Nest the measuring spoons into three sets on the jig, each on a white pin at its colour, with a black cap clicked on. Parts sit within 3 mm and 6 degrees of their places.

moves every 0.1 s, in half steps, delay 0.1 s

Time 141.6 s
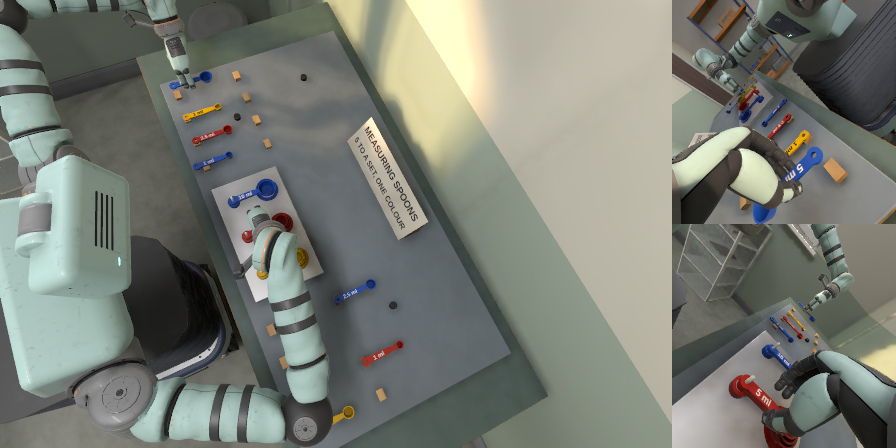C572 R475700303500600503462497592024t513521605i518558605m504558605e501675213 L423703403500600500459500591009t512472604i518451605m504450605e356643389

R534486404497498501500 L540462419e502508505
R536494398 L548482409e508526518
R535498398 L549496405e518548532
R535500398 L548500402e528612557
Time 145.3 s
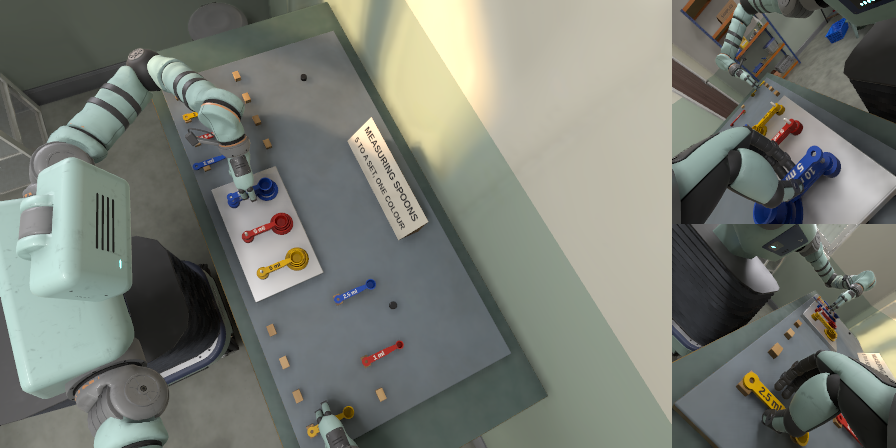C572 R513714203500600500459500591024t513521605i518558605m504558605e459650158 L464705329499600498460501592009t514472604i518451605m504450605e406686396

R498500499 L498516499
L498508499
L497502501
hold
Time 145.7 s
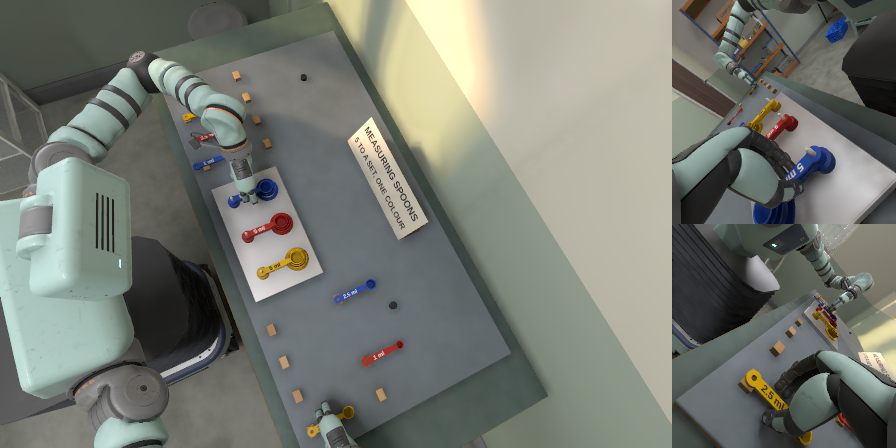C572 R513714203500600500459500591024t513521605i518558605m504558605e460650158 L465708328499600498460501592009t514472604i518451605m504450605e405688396

Lt501487496m500504499
hold
Rt500504500i500498500m500497500 Lt500490497i499507498m500503499
Rt500506500i500495500m500495500 Lt500497499i500502499m500501499
Rt500506500m500495500 Lt500501500i500499500m500499500
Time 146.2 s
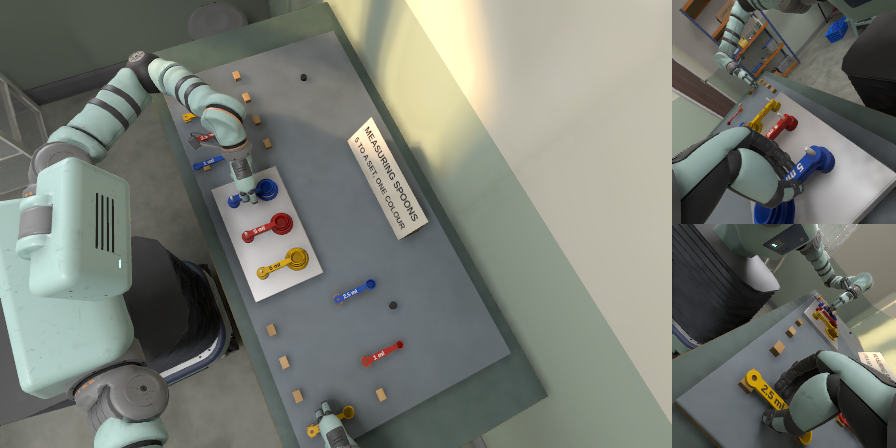C572 R513715203500600500459500591023t513522605i518558605m504557605e460650158 L464708329499600498460501592009t514472604i518451605m504450605e405688396

Rt500506500i500495500m500495500 Lt500501500i500499500m500499500
Rt500505500i500495500m500495500 Lt500502500i500498500m500498500
Rt500505500i500495500m500495500 Lt501502500i500498500m500497500
Rt500503499i499499500m500499500 Lt500506500i500493500m500494500
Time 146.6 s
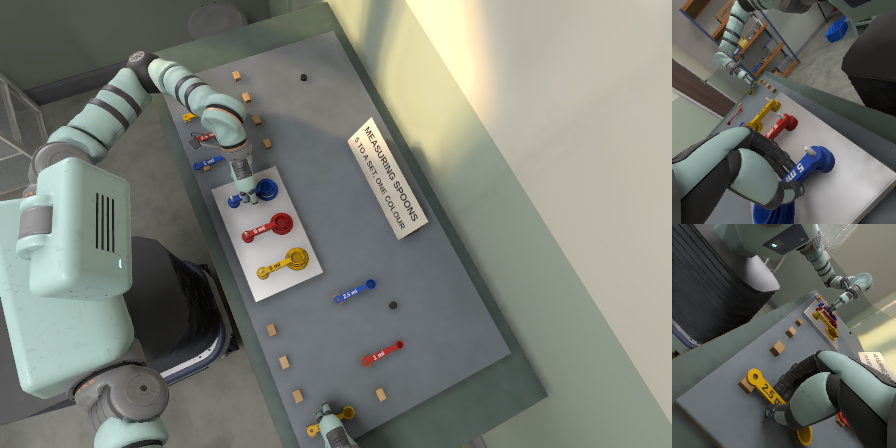C572 R513714203500600500459500591012t513528605i518552606m504552606e460650158 L464708329499600498460501592013t513474604i518449606m504449605e405688396

Rt501509497i499496499m500498499 Lt500504500
Rt501514495i499493497m500497498 Lt499503500m500496500
Rt501515494i500491496m500495497
R497496501t501515495i500490496m500494497 L498494499
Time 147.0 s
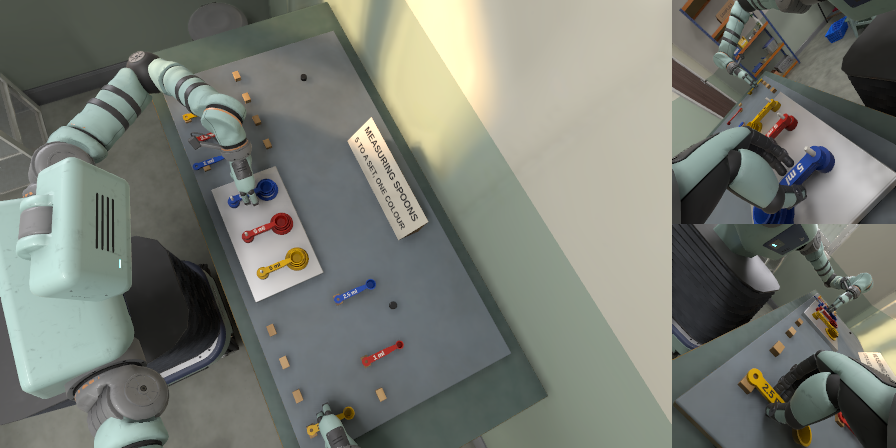C572 R513714203500600500459500591010t513529605i518552606m503551606e460650158 L464708329499600498460501592023t514479604i518443605m504443605e405688396

R497484501 L498486499
R495470502i499491497 L497474503
R493446508 L489458513
R491428520 L480450527
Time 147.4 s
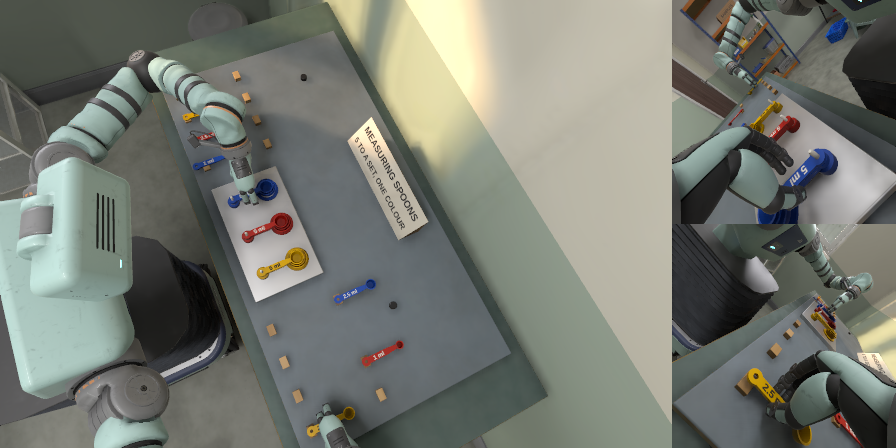C572 R513712203500600500459500591009t513529605i518551605m503551605e459650158 L465706329499600498460501592025t513479604i518442606m504442605e405687396

R482432545 L465460551501500498500
R473448569 L450476575
R468470590 L444488586
R464488600 L443496588502498501500
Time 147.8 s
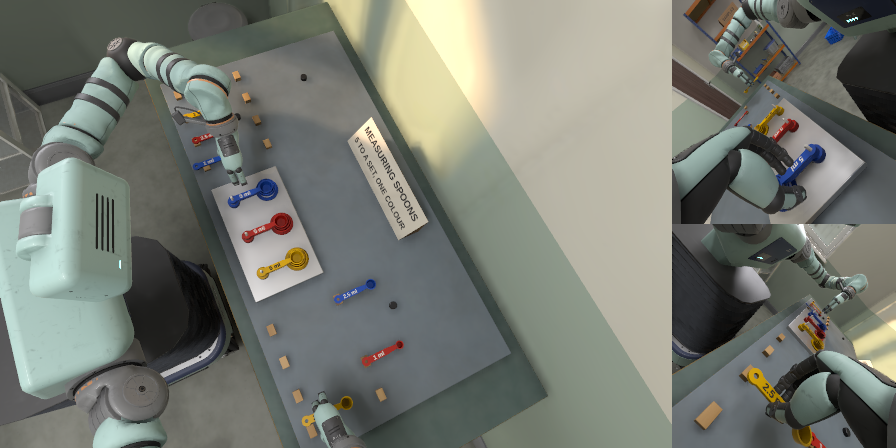C572 R509698212500600499459501591009t513529605i518551605m503551605e458648158 L457698339500600499460501592025t513479604i518442606m504442605e394681400

R464496602 L442500590
R464498602 L440502589
R461498603e563550525 L442512583
R463498604 L450526574e425436479
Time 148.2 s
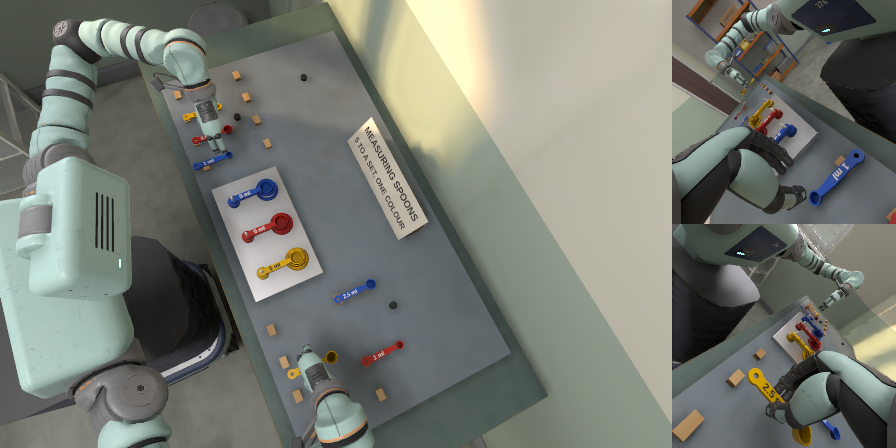C572 R502697234500600499459501591009t513529605i518551605m503551605e466655160 L445698359501600499459501591025t513479604i518442606m504442605e370672401

R463498604 L464538553e455462484
R463500604 L477544530e480510497
R465498604 L486536514502500501500e494528504
R463498604t500514495 L490522505
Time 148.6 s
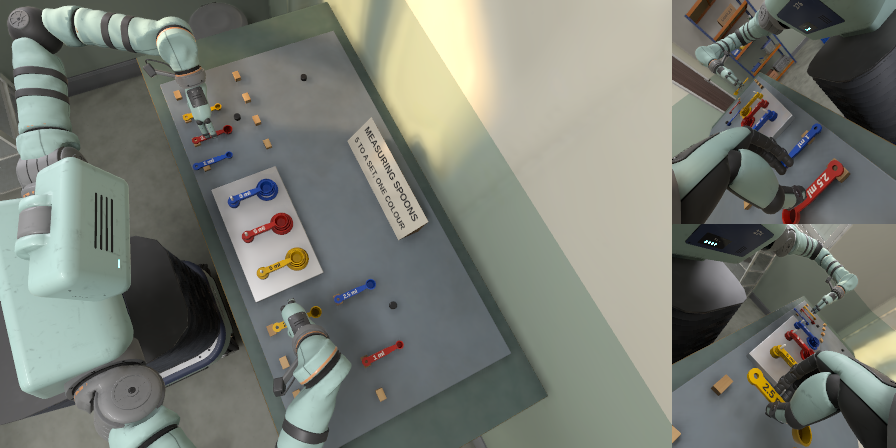C572 R494697257500600499459501591009t513529605i518551605m503551605e481665170 L438706371500600499459501591025t513479604i518442606m504442605e358664398

R464498593 L492508499
R468498582
R474498565
R482500551
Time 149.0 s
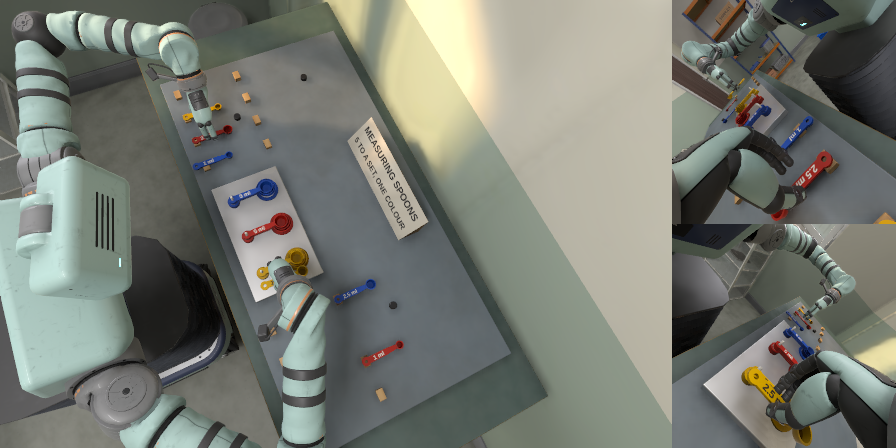C572 R486697278500600499459501591009t512529605i518551605m503551605e494671188 L437709371500600500459500591025t513479604i518442606m504442605e358666399

R489504532
R493508514
hold
hold
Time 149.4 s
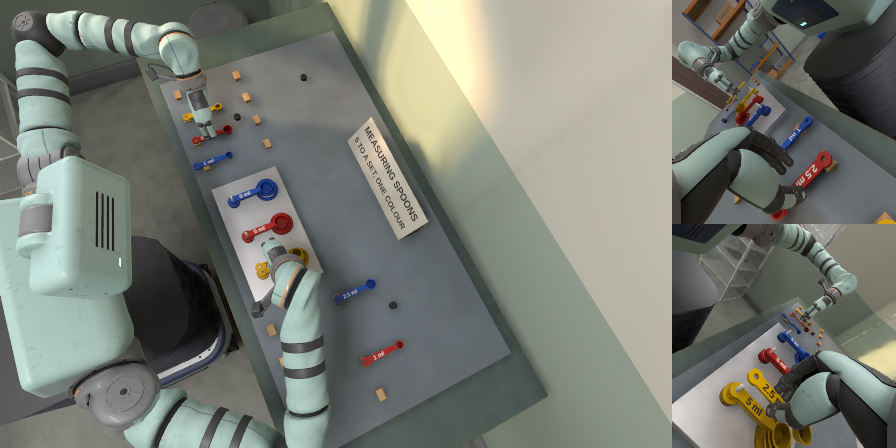C572 R484698286500600499459501591009t512529605i518551605m503551605e497673195 L437709372500600500459500591025t513479604i518442606m504442605e358666399

hold
L494498498
hold
R501498498
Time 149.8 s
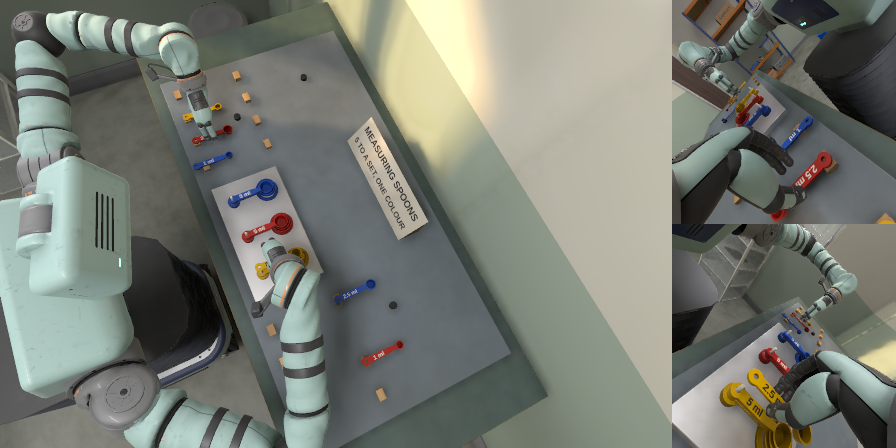C572 R484699286500600499459501591009t512529605i518551605m503551605e497673195 L437709371500600500459500591025t513479604i518442606m504442605e358666399

hold
hold
hold
R499502496502498501500 L494504498
R498510495 L494514498
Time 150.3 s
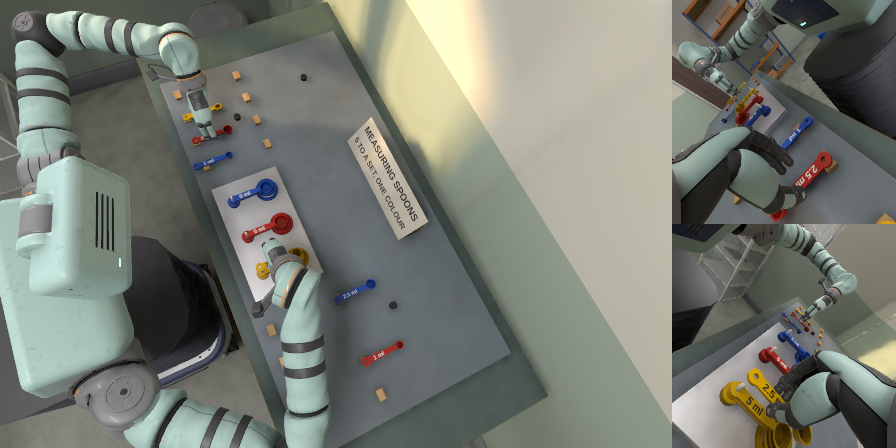C572 R484699286500600499459501591009t512529605i518551605m503551605e497673195 L437709371500600500459500591025t513479604i518442606m504442605e358666399

R498520495503496499500 L494518498
R499526496503494499500 L494518498
R499524497 L494512498
R499520497 L494506498
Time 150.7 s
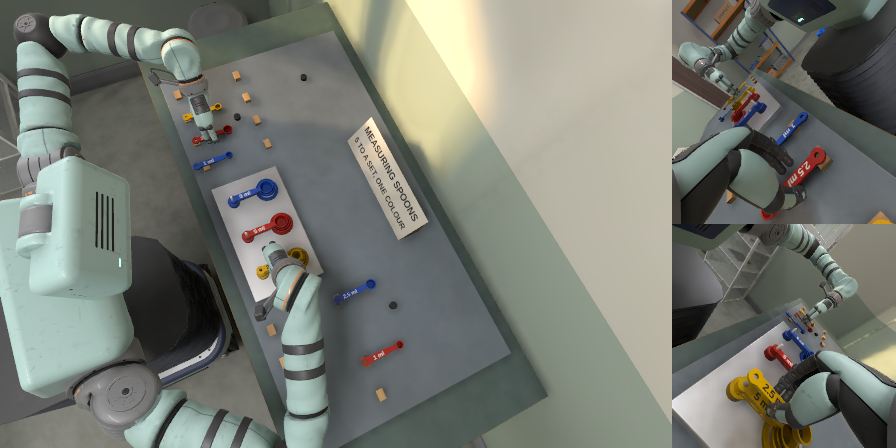C572 R484703285500600501456499590009t512529605i518551605m503551605e496675194 L437714371500600500459500591025t513479604i518442606m504442605e358668399

R499512497
R499506497
R498502499
hold
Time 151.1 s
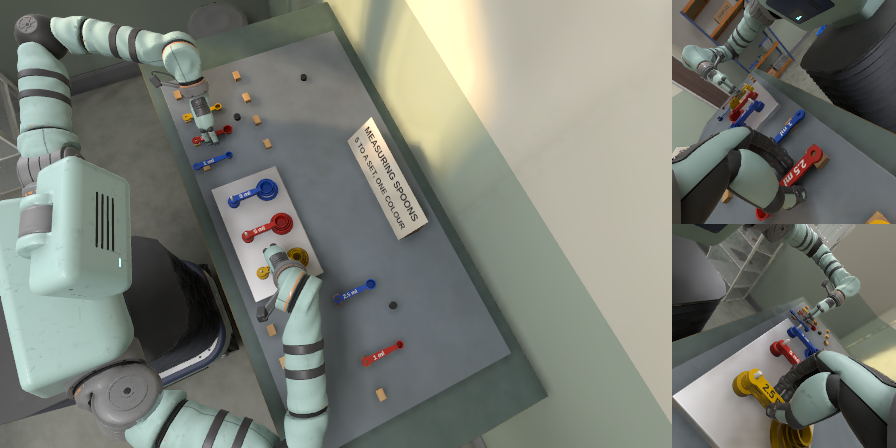C572 R484707285500600501456499590009t512529605i518551605m503551605e496677193 L437715371500600500459500591025t513479604i518442606m504442605e358669399

hold
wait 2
L494496498
hold
L494496498
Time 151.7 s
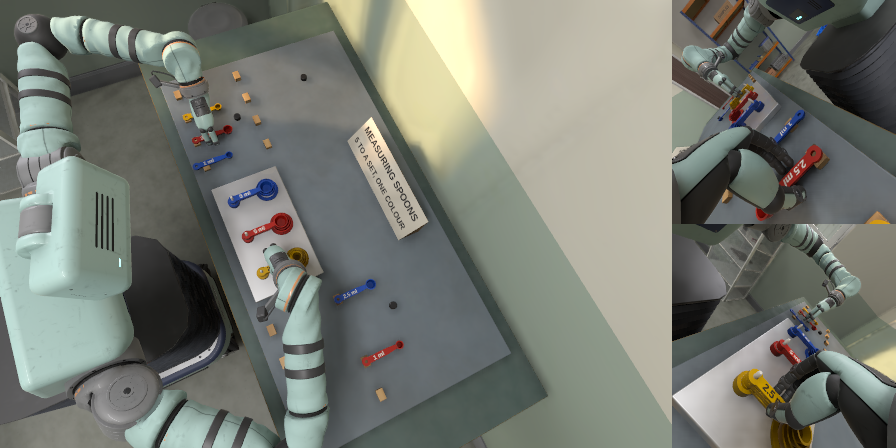C572 R484707285500600501456499590009t512529605i518551605m503551605e496677193 L437715371500600500459500591025t513479604i518442606m504442605e357668399

hold
L494496498
hold
Rt500507498i500495499m500497499 Lt500495500i500506500m500505500
Rt500499500i500499500m500499500
Ri500501500m500501500 Lt500495500i500506500m500505500
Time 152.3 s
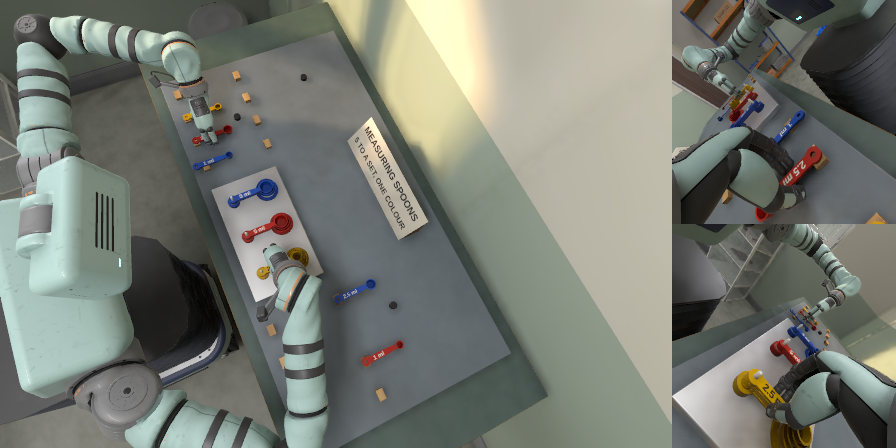C572 R484707285500600501456499590010t512529605i518551605m503551605e496677193 L437715371500600500459500591020t513477604i518445606m504444605e357668399

Rt500499500i500502500m500502500 Lt500496500i500506500m500505500
Rt500499500i500503500m500503500 Lt500496500i500506500m500505500
Rt500498500i500503500m500503500 Lt500498500i500507500m500505500
Rt500493500i500506500m500506500 Li499503499m500501500
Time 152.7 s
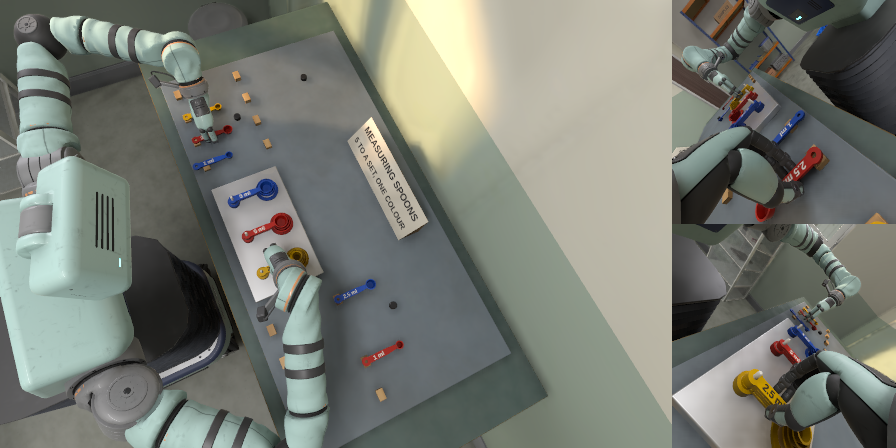C572 R484707285500600501456499590014t512527605i518554605m503554606e496677193 L437715371500600500459500591011t513474605i518450606m504450606e357668399

Ri500504500m500504500 Lt500492498i499505498m500501499
Ri500502500 Lt501486495i499507496m500502498
Lt501484495i499509496m500503498
Li499510496m500505498
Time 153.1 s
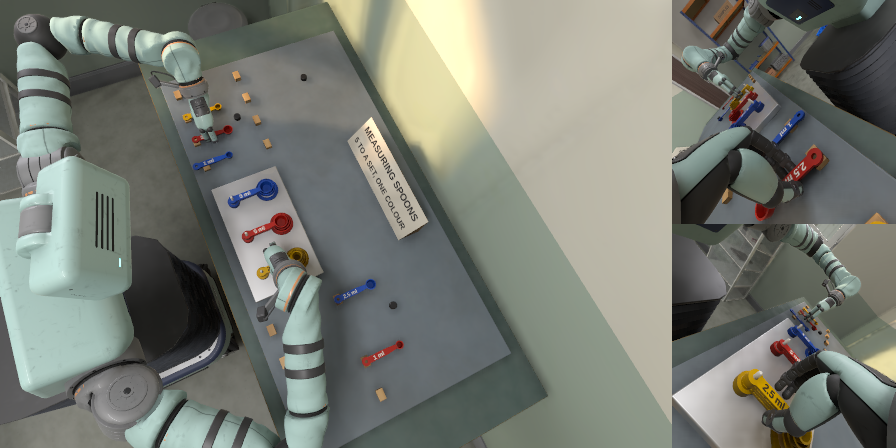C572 R484707285500600501456499590025t512521605i518558605m503558606e496677193 L437715371500600500459500591010t513473604i518451606m504450605e357668399

hold
R499492497 L494490498
R499482497m501500500 L494478498
R504468495 L498456495
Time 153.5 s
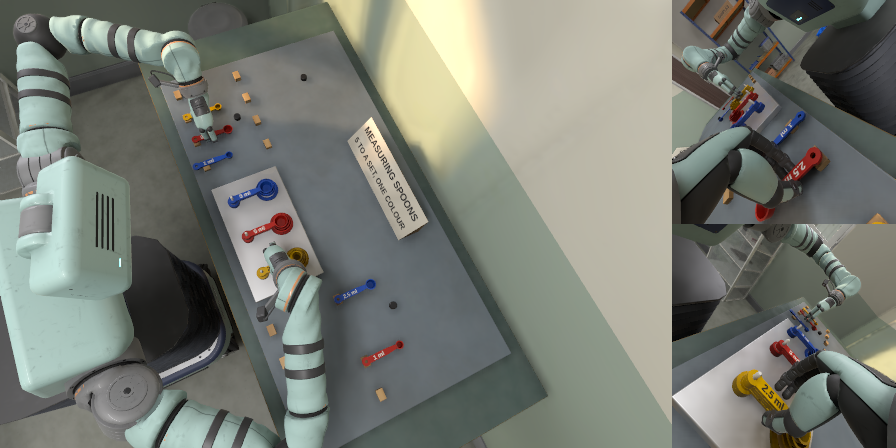C572 R484706285500600501456499590025t512520605i518558605m503558606e496677193 L437714371500600500459500591009t512473604i517451605m504450605e357668399

R515456493 L501432490
R532460488 L506428479e519482500
R549474481 L514440460e536518511
R561484477500502500500 L523454449e557546518
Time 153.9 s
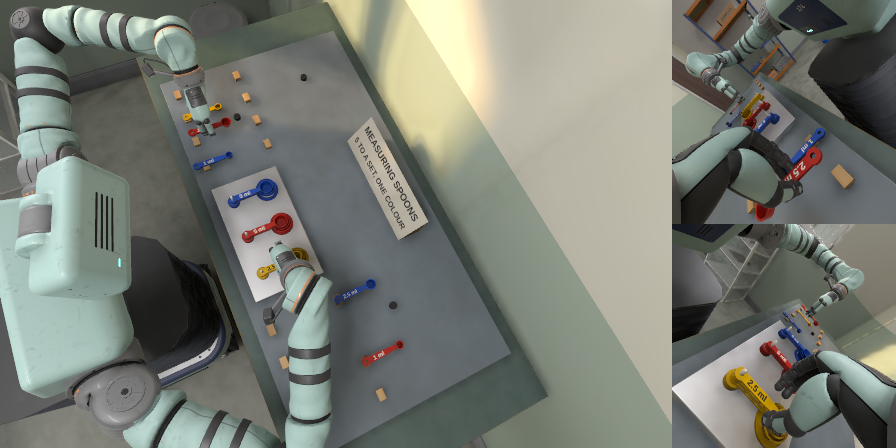C572 R488699284500600501456499590025t512520605i518558605m504558606e496674193 L438702369500600500459500591009t512473604i517451605m504450605e359663398

R576492472 L535470432
R585496469498502499500 L548486413
R592500467498502499500 L554492403
R592502467498504499500 L555494401
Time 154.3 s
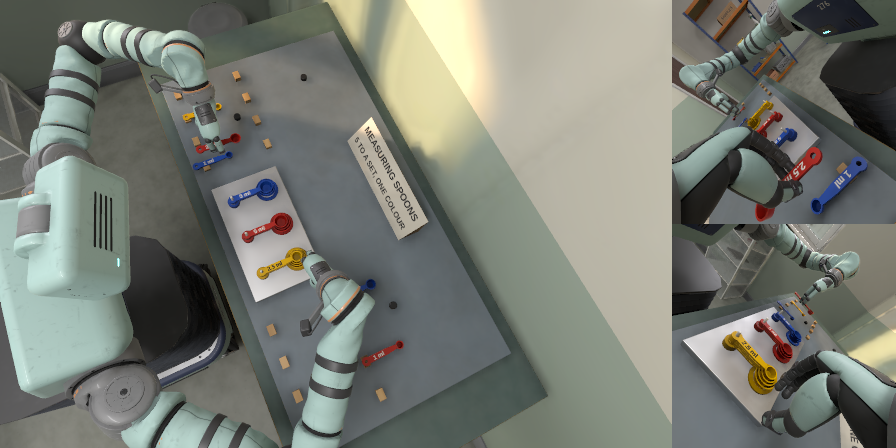C572 R507697278499600501457499590025t512520605i518558605m504558606e495672191 L448696352499600500459499591009t512473604i517451605m504450605e375674402

R584512468 L552496402
R573526473499502497500 L552496402
R551536482 L554496403
R527540490 L553496406
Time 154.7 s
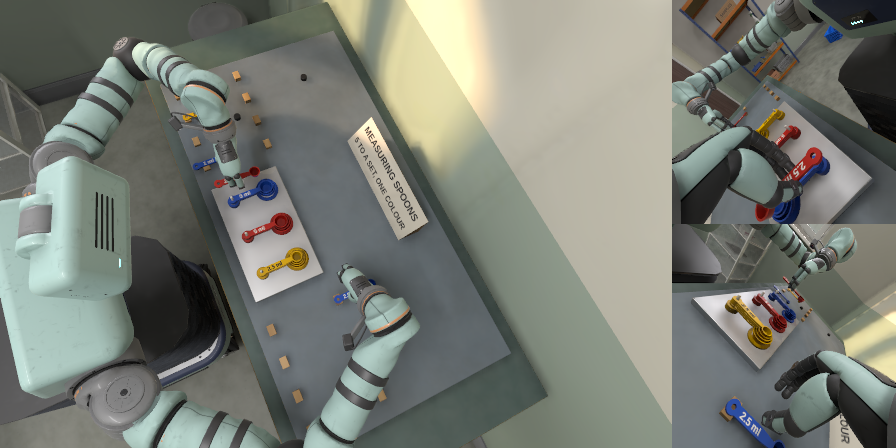C572 R525702272499600500459499591025t512520605i518558605m504558606e496672193 L460696330499600501459499591009t512473604i517451605m504450605e401680398

R510532495 L548496413
R501520498 L543496422
R497508501 L533500437
L523506453
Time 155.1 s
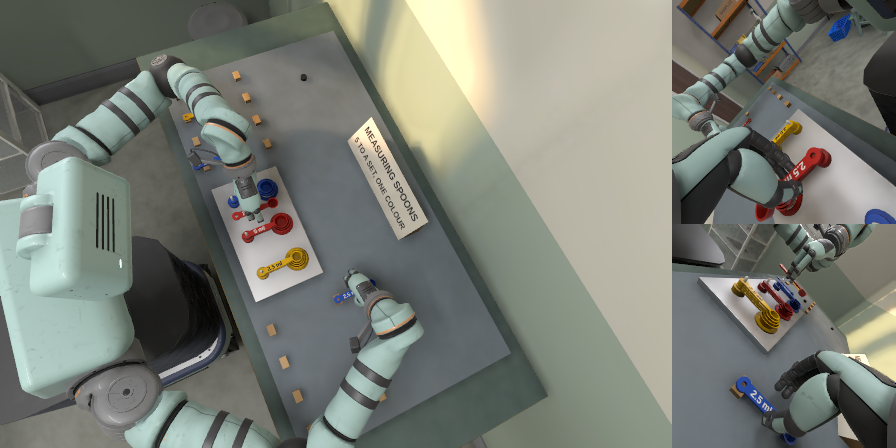C572 R528709271500600500459500591025t512520605i518558605m504558606e496675193 L471696312499600501460499591009t512473604i517451605m504450605e421680387

L514510473
L506512489
L501508498
hold
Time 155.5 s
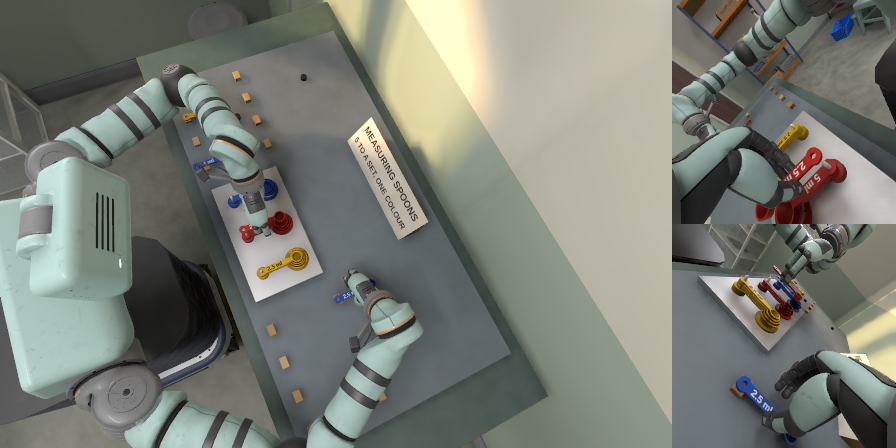C572 R528709271500600500459500591025t512520605i518558605m504558606e496675193 L474699307500600500459500591009t512473604i517451605m504450605e427682383

hold
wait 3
R496496501 L499496502
hold
hold
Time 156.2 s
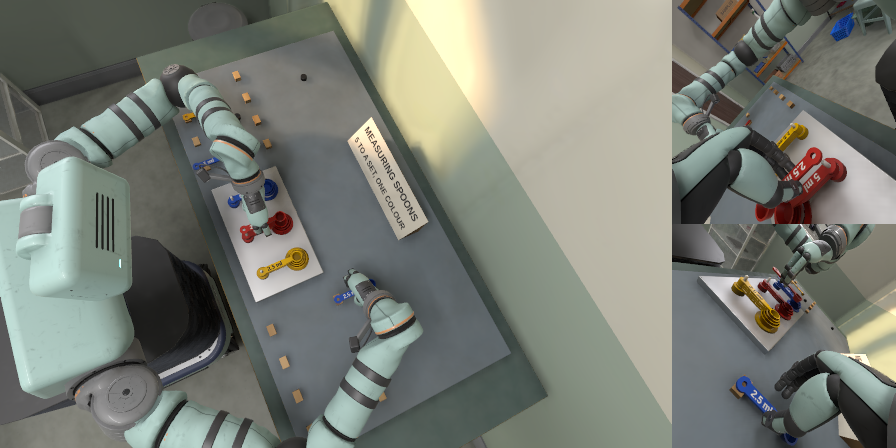C572 R528709271500600500459500591025t512520605i518558605m504558606e496675193 L474699307500600500459500591009t512473604i517451605m504450605e427682383

hold
R496506501 L498504499498498499500
R496514501 L496510499499496497500
R497518501 L496518499
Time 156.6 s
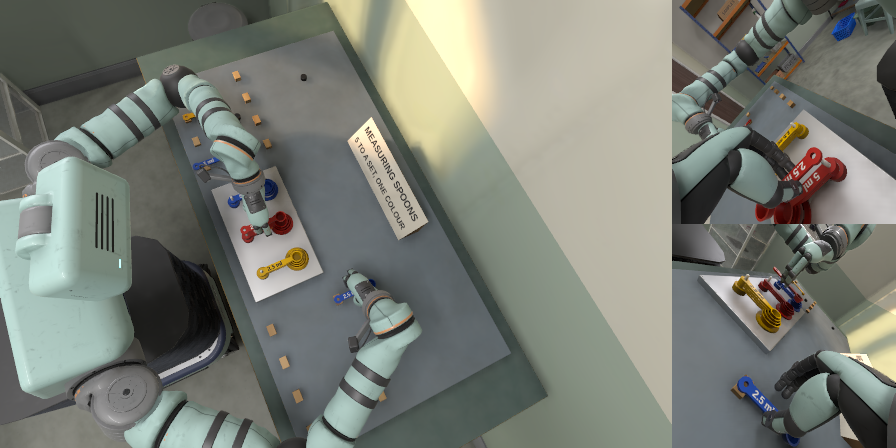C572 R527710271500600500459500591025t512520605i518558605m504558606e496676193 L474699307500600499459500591009t512473604i517451605m504450605e426683383

R497518501 L496524499499498497500
R497514501 L498526499499498497500
R498508499 L497520501
L496512501
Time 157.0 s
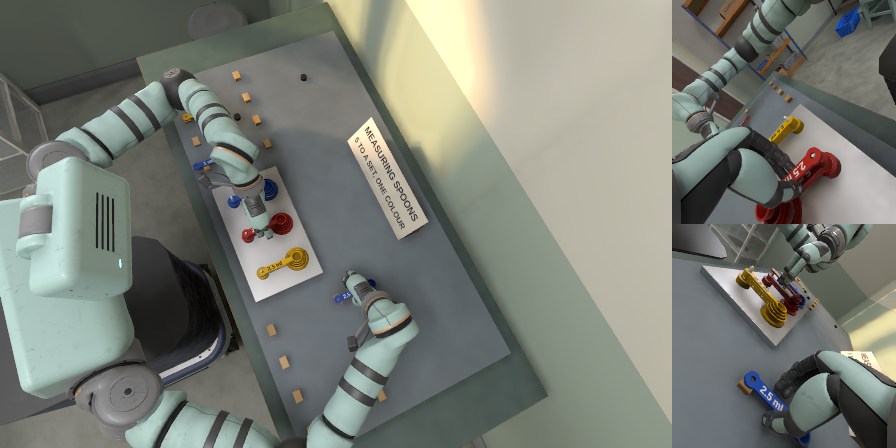C572 R527714271500600500459500591025t512520605i518558605m504558606e496678193 L474705307502600499457502590009t512473604i517451605m504450605e425687384

L498506499
R496496501 L498502499
hold
L497498501
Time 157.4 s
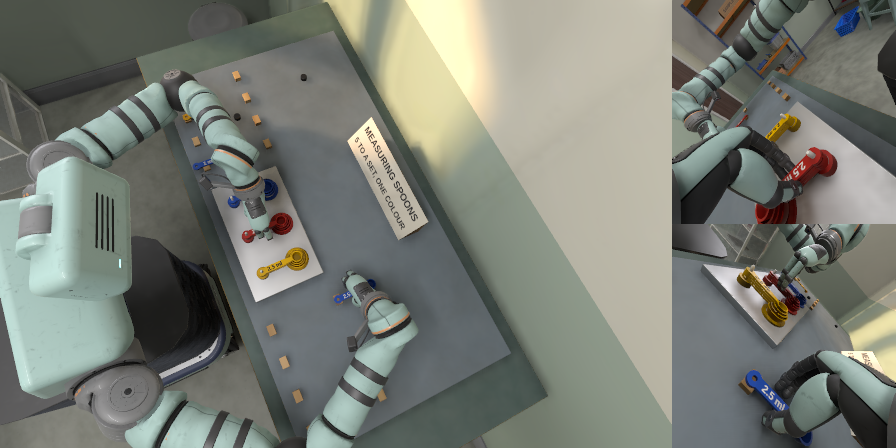C572 R527715271500600500459500591025t512520605i518558605m504558606e496678193 L474707307502600499457502590009t512473604i517451605m504450605e424688384

hold
Rt501504500i500497500m500497500 Lt502489497i500507498m500504499
Rt501507500i500495500m500494500 Lt501496499i500502499m500501499
Ri500495500 Lt500501500i500499500m500499500
Rt500506500i500494500m500494500 Lt500501500
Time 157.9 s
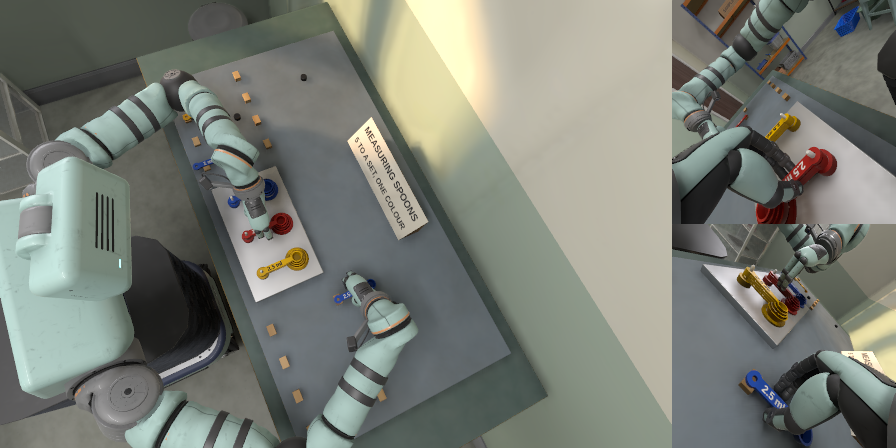C572 R527715271500600500459500591017t513524605i518555605m504554606e496678193 L474707307502600499457502590010t513473605i518451606m504450605e424688384

Rt500505500i500494500m500494500 Lt500502500i500498500m500498500
Ri500494500m500494500 Lt500502500i500498500m500497500
Rt500505498i500498499m500499499 Lt500506500i500493500m500494500
Rt501511496i500496498m500498498 Lt500505500i500493500m500494500
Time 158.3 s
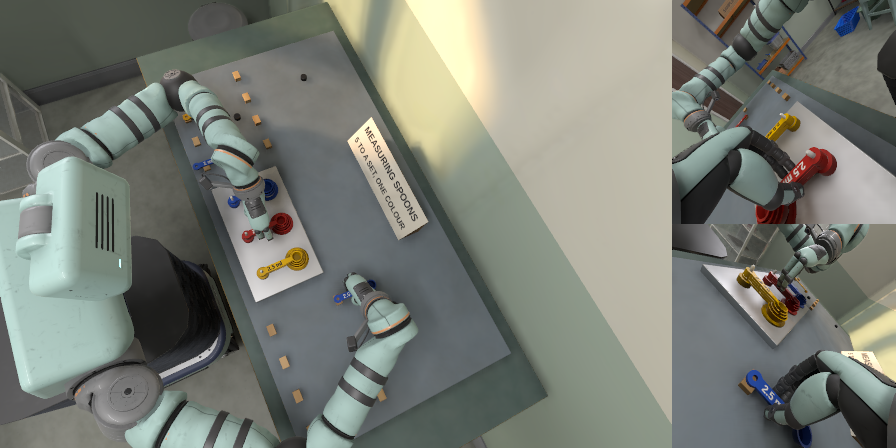C572 R527715271500600500459500591011t513526606i518550606m504549606e496678193 L474707307502600499457502590015t512476605i517448606m504447605e424688384

Rt501516494i499493496m500497497 Lt500503500
Ri499491497m500495498
Ri499490497m500494498
hold
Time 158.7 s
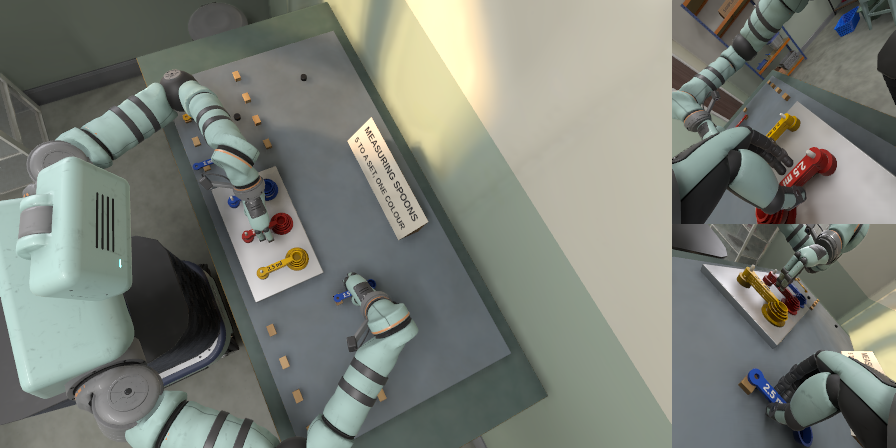C572 R527715271500600500459500591009t513529604i517551605m504551605e496678193 L474707307502600499457502590025t512480605i517442606m504442605e424688384

R498494499t501513496 L498494499
R498484499 L498484499
R497468501 L497472503
R492444506 L488458517
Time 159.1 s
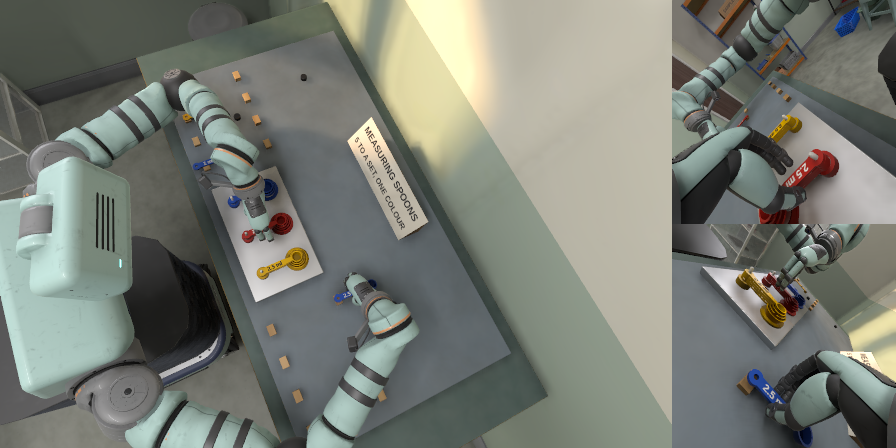C572 R527714271500600500459500591009t513528604i517550606m504550606e496677193 L474706307502600499457502590025t512480605i517442606m504442605e425687384

R485424512 L476452536
R467422526 L462466565
R448436545 L452484587
R433460561 L447492596
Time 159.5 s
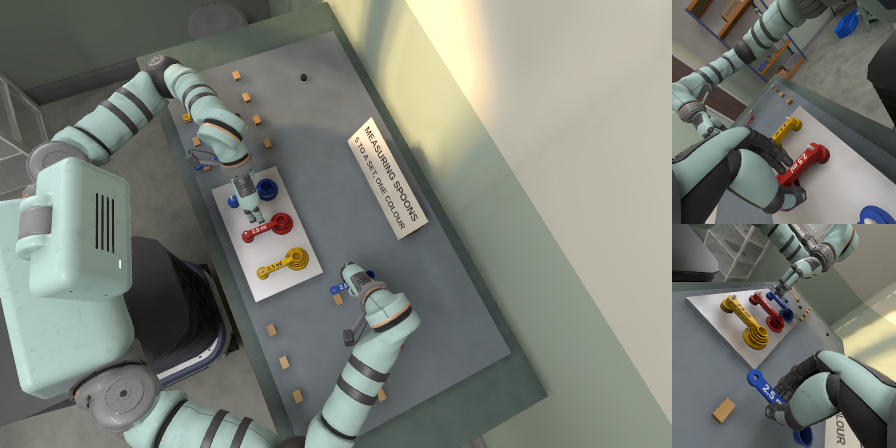C572 R522698275500600500459500591009t513528605i517550606m504550606e496671195 L468698317502600499457502590025t512480605i517442606m504442605e418683389

R424482570 L445496599501502503500
R418494575 L445498599
R418498575 L446498597
R417498572 L446498597
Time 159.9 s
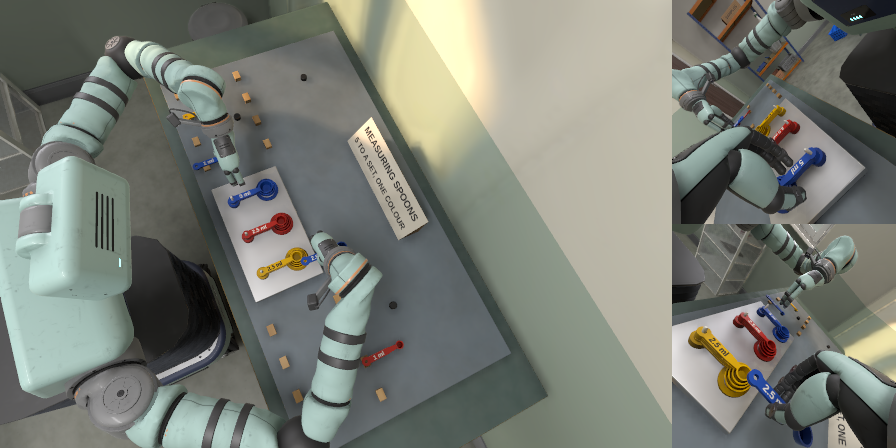C572 R506695291500600499459501591009t513528605i517550606m504550606e499671202 L456697339502600499457502590025t512480605i517442606m504442605e396681399

R417496572 L444498597501502503500
R419498573 L443498599
R421498572 L447498596
R432498560 L454498581
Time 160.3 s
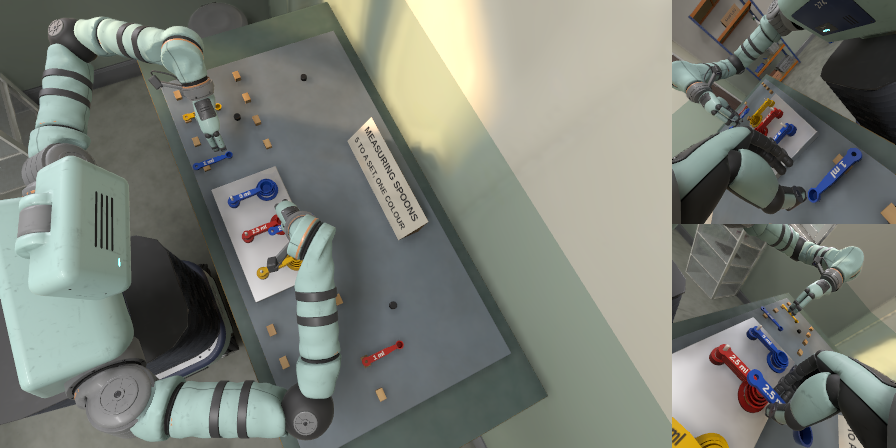C572 R488695307500600499459501591009t513528605i517550606m504550606e501672216 L445697360501600499458502591025t512480605i517442606m504442605e371672402

R445496548 L461498567e449452482
R451496542 L464500559503502503500e470484489
R448498545 L460508564
R441498551 L451520576
